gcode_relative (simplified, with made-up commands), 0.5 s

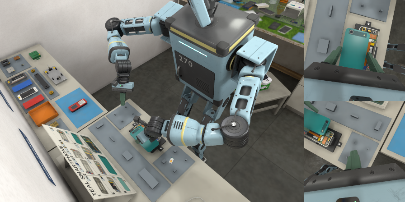R 437 -196 952, 40 31 -86, 62 -78 0, 0. L 481 33 917, 1 -46 -89, -100 -1 -1, 76. Base. Camera 810 514 1845, -42 -51 -75, -74 67 -4

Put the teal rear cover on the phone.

T2 G91 G1 X-10.2 Y-7.4 Z-3.4 A0.0 B0.0 C0.0 S72.5
